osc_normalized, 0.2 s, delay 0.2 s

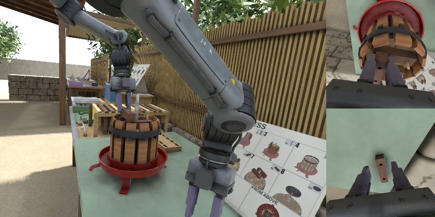R 49 -449 91, -19 5 -98, -25 -97 0, 46. L 286 -82 251, -22 -26 -94, 76 -65 0, 25. Base. Camera -334 -479 396, 92 35 -18, 37 -93 9

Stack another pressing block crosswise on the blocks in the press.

[0.000, 0.000, 0.000, 0.000, 0.000, 0.000, 0.01, 0.000, 0.000, -0.003, -0.002, 0.006, -0.002, 0.71, 0.000, 0.000, 0.000]
